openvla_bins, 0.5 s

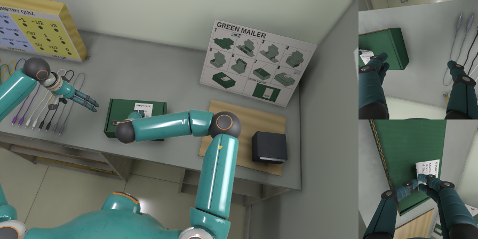R -160 4 999, 1 -15 99, 7 -99 -15, 0, tips 0 -7 145, 12 6 146, -12 6 146. L -392 -61 966, 18 40 90, -95 -18 27, 125, tips 0 72 146, 12 -70 147, -12 -70 147. Base. Camera 1855, 3 -42 -91

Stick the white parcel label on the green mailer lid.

128 122 134 60 123 129 9 128 121 130 128 134 129 128 133 129 128 128 128 128 128 128 251 128 128 128 128 128 128 128 128 128 128 128 128
